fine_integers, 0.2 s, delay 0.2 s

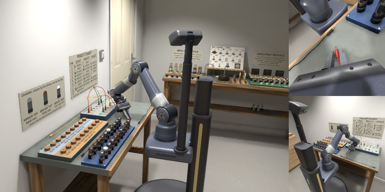R 361 -131 16, -62 41 -68, 56 83 -1, 18. Base. Camera -168 1675 767, 21 -93 -29, -97 -23 3
36119,-13135,1554,-6833,-22273,-2897,1781,0,0,0

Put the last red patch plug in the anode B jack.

36083,-13193,1415,-6934,-22238,-2933,0,-4,1,1
